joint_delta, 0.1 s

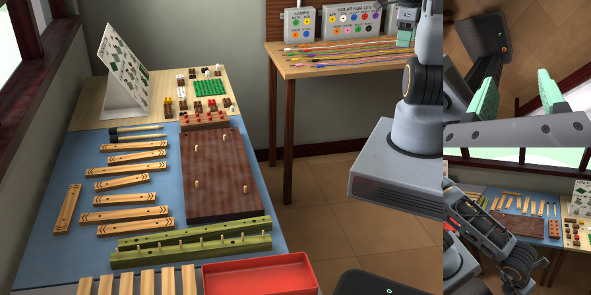R joints 71 5 116 0 59 -71, 184 -351 337, 0 0 -100, 0 -100 0, 56. Torso joints 573. Base. Camera -37 1102 805, 45 -73 -52, -86 -50 -5

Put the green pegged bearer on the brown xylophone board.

R500500500500500500486 B500500500
